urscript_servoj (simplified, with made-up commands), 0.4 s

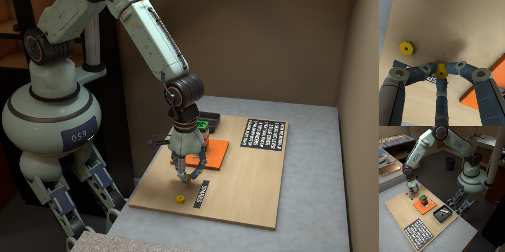R joints 1 39 91 0 41 -114, 525 -11 50, 0 0 -100, -38 92 0, 16, tips 0 -17 146, 13 8 146, -14 8 146. Torso joints 251. Base. Camera 1110 -698 717, -56 67 -49, 78 63 -3
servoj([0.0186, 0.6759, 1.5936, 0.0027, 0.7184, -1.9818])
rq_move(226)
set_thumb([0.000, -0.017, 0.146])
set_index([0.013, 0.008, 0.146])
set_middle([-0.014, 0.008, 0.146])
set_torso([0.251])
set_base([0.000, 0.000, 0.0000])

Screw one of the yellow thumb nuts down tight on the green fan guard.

servoj([-0.0256, 0.5528, 1.6465, -0.0082, 0.7858, -2.1915])
rq_move(253)
set_thumb([0.000, -0.007, 0.141])
set_index([0.001, 0.000, 0.139])
set_middle([-0.001, 0.000, 0.139])
